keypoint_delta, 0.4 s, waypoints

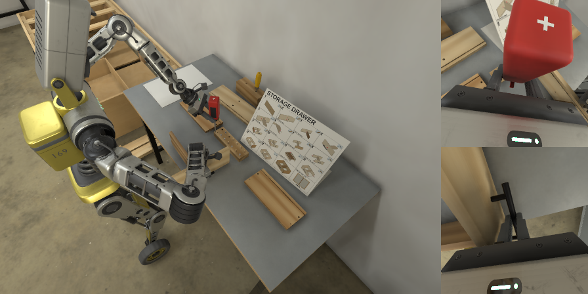R -86 945 532, 1 100 1, 55 0 -84, 11. L -32 814 781, 71 69 -14, -20 1 -98, 42. Base. Camera 1001, 0 80 60, 100 0 0

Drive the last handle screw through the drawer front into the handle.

R500499500506500491494500509 L504517502507501543490502464 B500500500
